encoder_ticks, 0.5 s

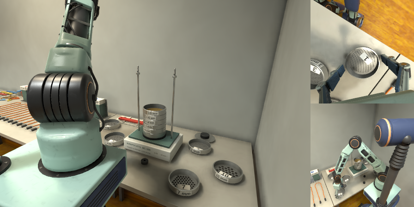R joints -26 43 24 118 -37 27 39, 319 303 24, 0 -1 -100, -63 78 0, 126. Torso joints 345. Base. Camera -240 -299 465, 90 31 -31, 33 -94 2
1749,2532,2318,3391,1628,2356,2493,126,345,0,0,2048

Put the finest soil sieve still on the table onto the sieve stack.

1749,2532,2317,3391,1628,2355,2494,96,345,0,0,2048
